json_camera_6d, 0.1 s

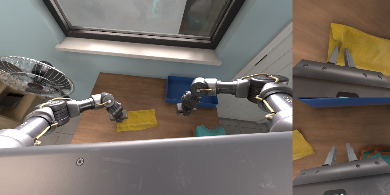R 237 110 799, 0 48 88, 100 -5 3, 31. L -182 168 867, 0 48 88, 99 -13 7, 20. Base. Camera 855, 0 -48 -88
{"right": {"position": [0.237, 0.110, 0.799], "rotation": [-0.061, -0.876, 0.478, 0.998, -0.053, 0.031], "gripper": 0.031}, "left": {"position": [-0.182, 0.168, 0.867], "rotation": [-0.146, -0.870, 0.472, 0.989, -0.130, 0.067], "gripper": 0.020}, "base": [0.000, 0.000, 0.000]}

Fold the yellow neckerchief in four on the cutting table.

{"right": {"position": [0.237, 0.110, 0.799], "rotation": [-0.061, -0.876, 0.478, 0.998, -0.053, 0.031], "gripper": 0.031}, "left": {"position": [-0.185, 0.168, 0.868], "rotation": [-0.147, -0.870, 0.471, 0.989, -0.131, 0.067], "gripper": 0.024}, "base": [0.000, 0.000, 0.000]}
